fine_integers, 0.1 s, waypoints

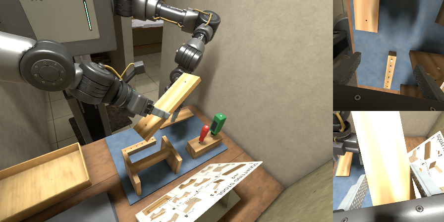R 560 125 394, 16 76 -63, 96 2 27, 74. L 432 285 204, -8 -13 -99, 98 -19 -5, 94. Base. Camera 850 -86 723, -56 48 -68, 58 81 9
56002,12507,39420,-16374,-18967,-10496,7441,43228,28450,20436,23749,19724,-2178,9423,0,0,0

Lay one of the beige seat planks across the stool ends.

54499,11265,33918,-17673,-19287,-8677,6470,40901,30048,16656,24315,20950,-180,9423,-56,0,-2
